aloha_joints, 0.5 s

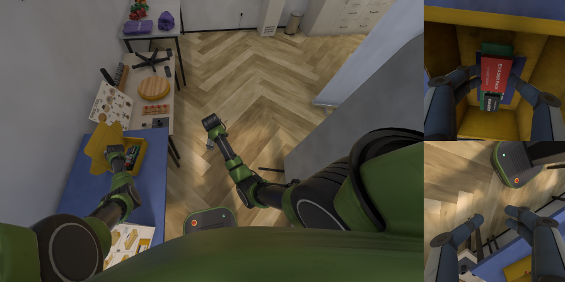R joints -16 10 91 -18 -84 -135, 520 -100 178, -23 13 -97, -84 48 26, 33, tips 0 -25 145, 12 25 146, -12 25 146. L joints 23 21 53 -32 -48 -111, 579 460 51, 12 -9 -99, 30 95 -5, 38, tips 0 28 145, 12 -27 146, -12 -27 146. Torso joints 784. Base. Camera 100 -11 992, 48 -10 -87, -20 -98 0
[0.400, 0.366, 0.922, -0.564, -0.831, -1.931, 0.30, 0.000, 0.028, 0.145, 0.012, -0.027, 0.146, -0.012, -0.027, 0.146, -0.282, 0.177, 1.591, -0.310, -1.461, -2.349, 0.26, 0.000, -0.025, 0.145, 0.012, 0.025, 0.146, -0.012, 0.025, 0.146, 0.784, 0.000, 0.000, 0.000]

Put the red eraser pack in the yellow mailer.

[0.401, 0.377, 0.886, -0.576, -0.809, -1.913, 0.40, 0.000, 0.035, 0.145, 0.012, -0.033, 0.146, -0.012, -0.034, 0.146, -0.282, 0.177, 1.591, -0.310, -1.461, -2.349, 0.23, 0.000, -0.024, 0.145, 0.012, 0.023, 0.146, -0.012, 0.023, 0.146, 0.784, 0.000, 0.000, 0.000]
